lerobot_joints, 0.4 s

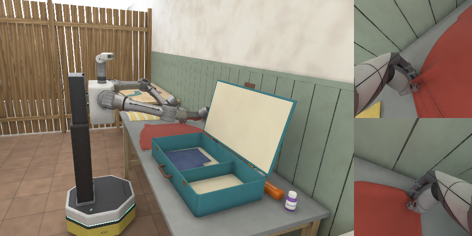R joints 72 45 -78 64 53 -57 68, 863 -324 17, 0 0 -100, 94 -35 0, 14, tips 16 34 134, 25 64 136, 6 64 135, -11 64 131. L joints 81 43 -93 97 46 -60 88, 742 92 17, 0 0 -100, -100 1 0, 14, tips 16 -34 134, 25 -64 136, 6 -64 136, -11 -64 131. Torso joints 601. Base. Camera -25 -1741 685, 34 89 -30, 94 -35 5
{"right_j1.pos": 71.7, "right_j2.pos": 44.9, "right_j3.pos": -78.2, "right_j4.pos": 64.1, "right_j5.pos": 53.1, "right_j6.pos": -56.8, "right_j7.pos": 68.1, "right_grip.pos": 13, "right_thumb_x.pos": 15.9, "right_thumb_y.pos": 33.9, "right_thumb_z.pos": 133.6, "right_index_x.pos": 25.2, "right_index_y.pos": 63.5, "right_index_z.pos": 135.6, "right_middle_x.pos": 6.2, "right_middle_y.pos": 64.0, "right_middle_z.pos": 135.2, "right_ring_x.pos": -11.1, "right_ring_y.pos": 63.7, "right_ring_z.pos": 131.5, "left_j1.pos": 81.0, "left_j2.pos": 43.0, "left_j3.pos": -93.2, "left_j4.pos": 96.7, "left_j5.pos": 46.2, "left_j6.pos": -60.3, "left_j7.pos": 88.0, "left_grip.pos": 13, "left_thumb_x.pos": 15.9, "left_thumb_y.pos": -34.1, "left_thumb_z.pos": 133.9, "left_index_x.pos": 24.9, "left_index_y.pos": -64.2, "left_index_z.pos": 136.1, "left_middle_x.pos": 6.5, "left_middle_y.pos": -64.1, "left_middle_z.pos": 135.5, "left_ring_x.pos": -11.0, "left_ring_y.pos": -63.7, "left_ring_z.pos": 131.4, "t1.pos": 600.9, "forward.pos": 0.0, "left.pos": 0.0, "turn_left.pos": 0.0}

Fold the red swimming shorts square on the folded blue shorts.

{"right_j1.pos": 71.4, "right_j2.pos": 45.2, "right_j3.pos": -78.8, "right_j4.pos": 65.0, "right_j5.pos": 52.6, "right_j6.pos": -56.6, "right_j7.pos": 69.1, "right_grip.pos": 0, "right_thumb_x.pos": 17.1, "right_thumb_y.pos": 40.6, "right_thumb_z.pos": 134.3, "right_index_x.pos": 24.9, "right_index_y.pos": 53.7, "right_index_z.pos": 135.0, "right_middle_x.pos": 6.3, "right_middle_y.pos": 56.1, "right_middle_z.pos": 135.4, "right_ring_x.pos": -11.1, "right_ring_y.pos": 55.1, "right_ring_z.pos": 131.5, "left_j1.pos": 80.3, "left_j2.pos": 43.0, "left_j3.pos": -93.3, "left_j4.pos": 97.2, "left_j5.pos": 45.2, "left_j6.pos": -60.5, "left_j7.pos": 88.8, "left_grip.pos": 0, "left_thumb_x.pos": 17.2, "left_thumb_y.pos": -40.2, "left_thumb_z.pos": 134.1, "left_index_x.pos": 25.1, "left_index_y.pos": -52.5, "left_index_z.pos": 135.3, "left_middle_x.pos": 6.5, "left_middle_y.pos": -55.5, "left_middle_z.pos": 135.6, "left_ring_x.pos": -11.0, "left_ring_y.pos": -55.6, "left_ring_z.pos": 131.5, "t1.pos": 604.9, "forward.pos": -0.1, "left.pos": -0.1, "turn_left.pos": 0.0}
